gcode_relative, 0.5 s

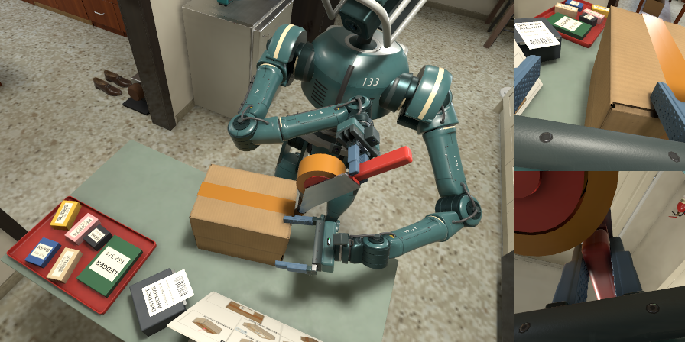R 425 115 393, 97 25 -1, -20 74 -64, 22. L 552 22 205, 24 -94 -24, -97 -25 2, 110. Base. Camera 889 71 893, -57 -24 -79, -44 89 6

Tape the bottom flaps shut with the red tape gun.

T1 G91 G1 X40.6 Y-129.1 Z24.3 A4.1 B0.6 C0.3 S0.0
T2 G91 G1 X0.0 Y4.2 Z20.0 A5.1 B0.9 C0.2 S110.0
